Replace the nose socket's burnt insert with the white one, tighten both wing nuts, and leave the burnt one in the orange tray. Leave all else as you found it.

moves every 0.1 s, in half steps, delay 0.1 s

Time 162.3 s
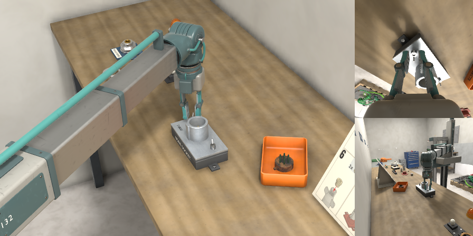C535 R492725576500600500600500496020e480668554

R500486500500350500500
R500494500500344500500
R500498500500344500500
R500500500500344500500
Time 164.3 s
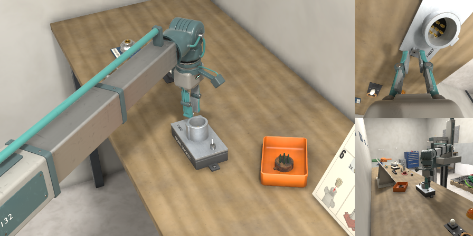C535 R492724576500600500460500408020e480666554

R500500500500344500500
R500500500500344500500
R500502500500352500500
R500512500500392500500
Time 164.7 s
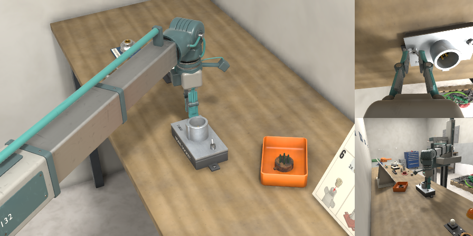C535 R492724576500600500555500417020e481666554

R500522500500440500500
R500520500
hold
hold
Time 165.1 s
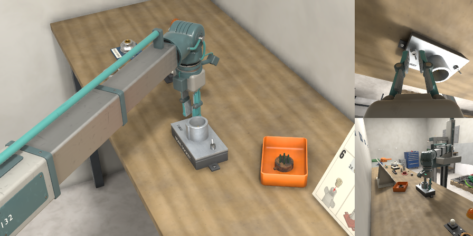C535 R492726576500600500575500434020e481669554

R500502500
hold
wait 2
R500500500500500500480
R500500500500502500500
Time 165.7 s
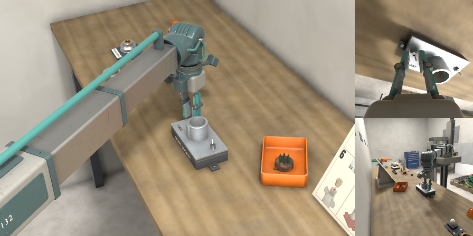C535 R492727576500600500575500434019e480669554

R500500500500504500500
R500500500500512500500
R500500500500554500500
R500500500500600500500
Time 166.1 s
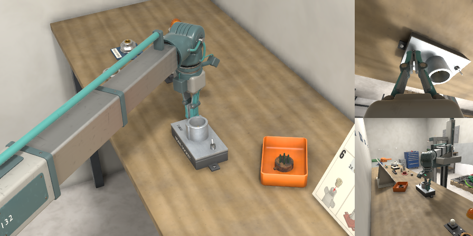C535 R492727576500600500563500422003e481669554

R500500500500634500500
R500500500500650500500
R500500500500654500500
R500500500500656500500
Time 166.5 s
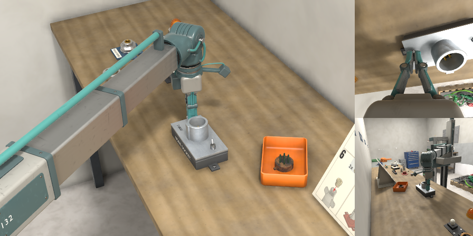C535 R492727576500600500484500401002e481669554

R500500500500656500500
R500500500500658500500
R500500500500658500500
R500500500500658500500
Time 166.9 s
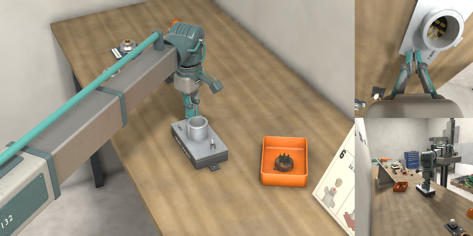C535 R492727576500600500419500441002e480669554

R500500500500656500500
R500500500500656500500
R500500500500656500500
R500500500500658500500
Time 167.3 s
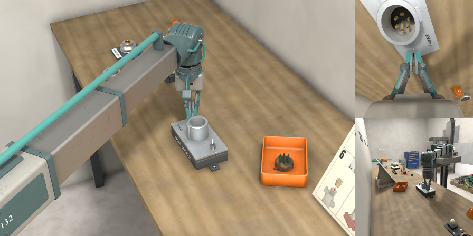C535 R492727576500600500403500526002e480669554

R500500500500658500500
R500500500500658500500
R500500500500656500500
R500500500500656500500
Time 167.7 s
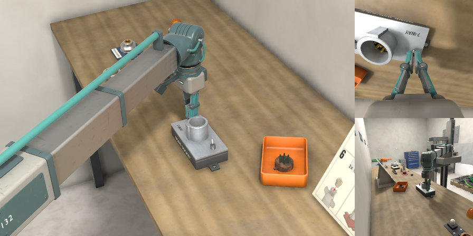C535 R492727576500600500460500592002e480669554

R500500500500656500500
R500500500500658500500
R500500500500658500500
R500500500500658500500
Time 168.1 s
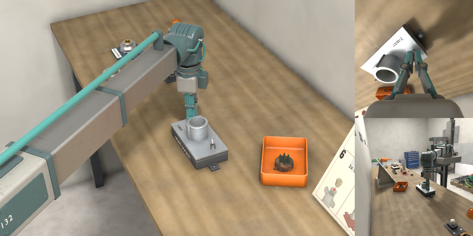C535 R492727576500600500556500583002e480669554

R500500500500656500500
R500500500500656500500
R500500500500656500500
R500500500500650500500
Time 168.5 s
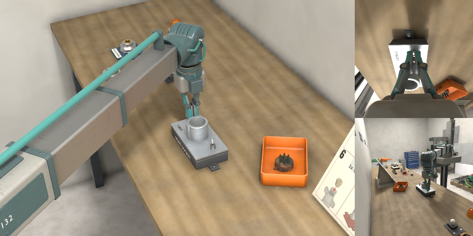C535 R492727576500600500598500519002e481669554

R500500500500608500500
R500500500500560500500
hold
hold
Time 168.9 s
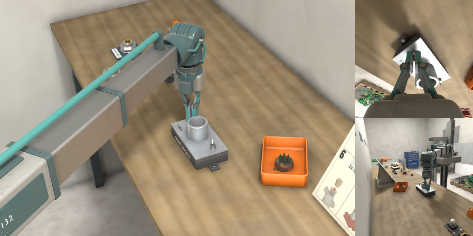C535 R492727576500600500596500473002e481669554

hold
hold
R500500500500500500514
hold
R500500500500498500500
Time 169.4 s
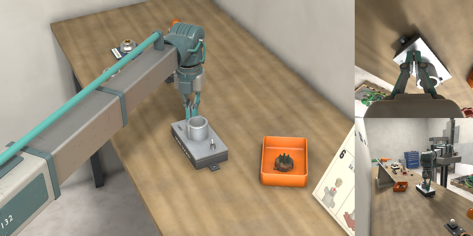C535 R492727576500600500596500472005e481669554

R500498500500490500500
R500488500500448500500
R500478500500402500500
R500478500500366500500
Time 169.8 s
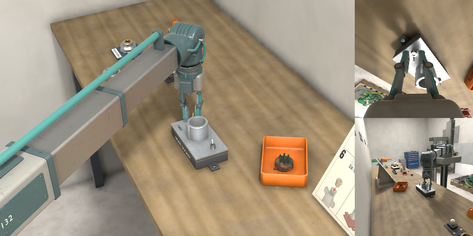C535 R493726576500600500599500487020e481668554

R500486500500350500500
R500494500500344500500
R500498500500344500500
R500500500500344500500
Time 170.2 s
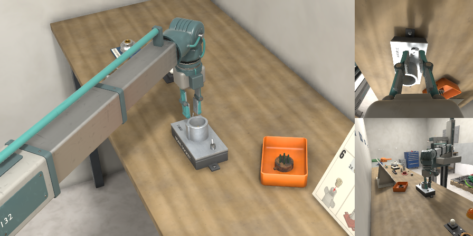C535 R493724576500600500576500565020e480667554

R500500500500342500500
R500500500500342500500
R500500500500342500500
R500500500500344500500
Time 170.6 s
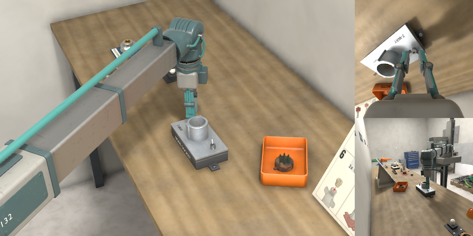C535 R492724576500600500485500599020e480667554

R500502500500352500500
R500512500500392500500
R500522500
R500522500
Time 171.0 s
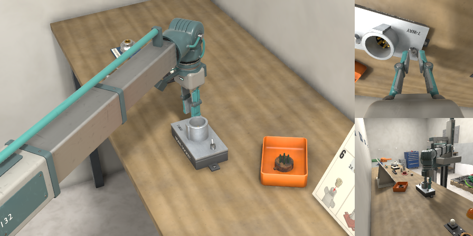C535 R492725576500600500429500570020e480668554

hold
R500506500500498500500
hold
hold
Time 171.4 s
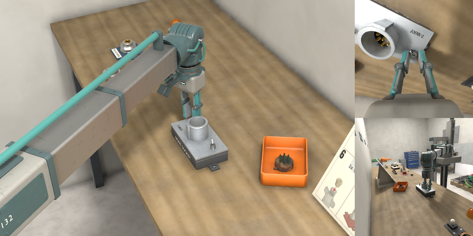C535 R492727576500600500425500566020e480669554

hold
R500500500500502500480
hold
R500500500500504500500
R500500500500512500500
R500500500500548500500
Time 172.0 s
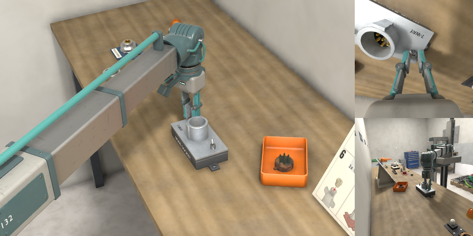C535 R492727576500600500426500567007e480669554

R500500500500590500500
R500500500500620500500
R500500500500634500500
R500500500500638500500
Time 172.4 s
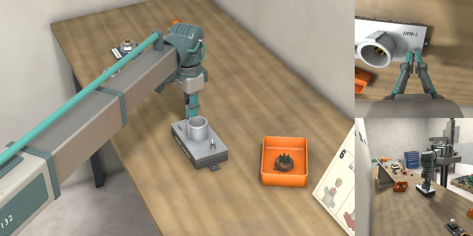C535 R493727576500600500467500594002e480669554

R500500500500640500500
R500500500500640500500
R500500500500640500500
R500500500500640500500
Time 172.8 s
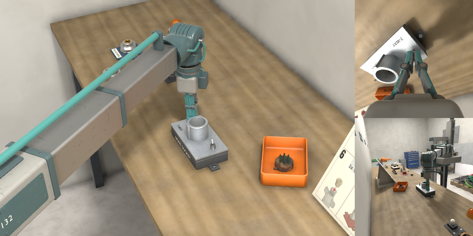C535 R493727576500600500544500590002e480670554

R500500500500638500500
R500500500502624499500
R500500500502604499500
R500500500500582500500
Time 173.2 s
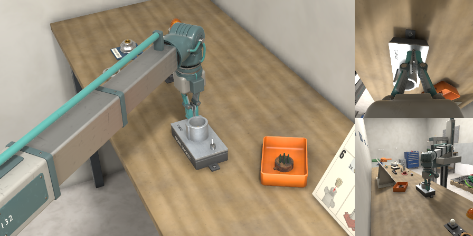C535 R492727576500600500593500536002e480670554

R500500500500564500500
R500500500500542500500
R500500500500524500500
hold
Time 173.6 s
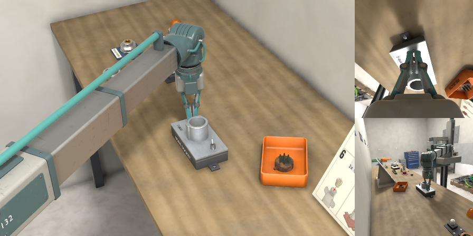C535 R492727576500600500600500504003e480670554

hold
hold
R500500500500504500540
R500498500500504500540
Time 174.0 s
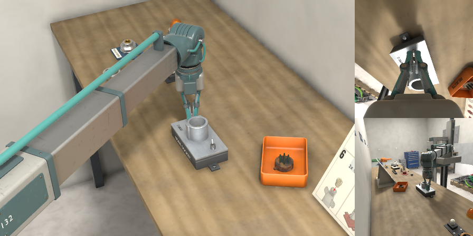C535 R492727576500600500600500502003e480670554

R500498500500504500540
R500500500500502500539
R500500500
hold
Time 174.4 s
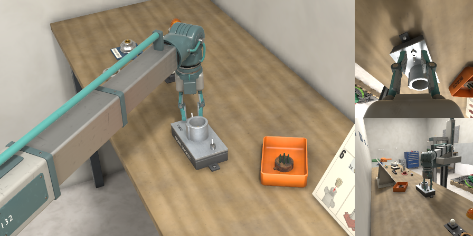C535 R492727576500600500600500501044e480669554

hold
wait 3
R500496500
R500482500
R500462500
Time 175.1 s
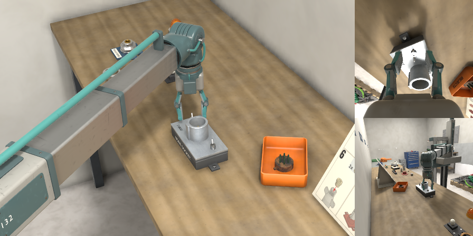C535 R493726576500600500600500501050e480669554

R499440496
R495422491
R483410470
R472406448
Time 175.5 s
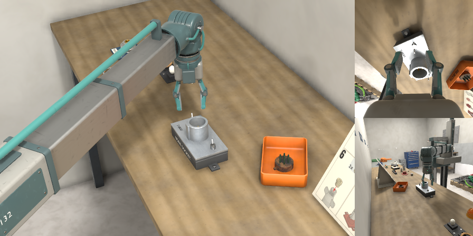C535 R492715574500600500600500501050e480659552

R459412425
R453426413
R455444418
R462460433
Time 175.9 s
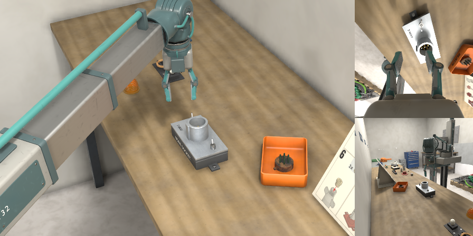C535 R484701560500600500600500501050e472647539

R477478457
hold
hold
hold
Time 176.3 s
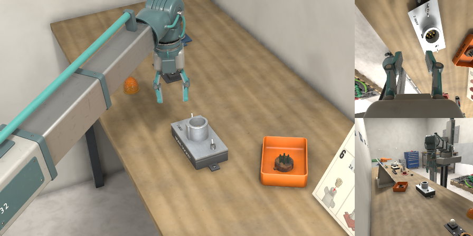C535 R482699556500600500600500501050e470645534

hold
hold
hold
hold
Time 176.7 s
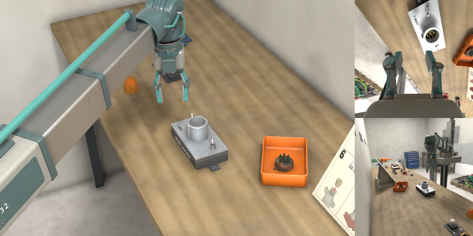C535 R482699556500600500600500501050e470645534

hold
hold
hold
hold
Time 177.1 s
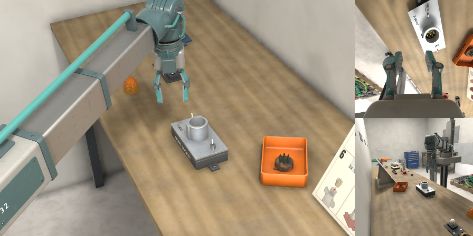C535 R482699556500600500600500501050e470645534

done
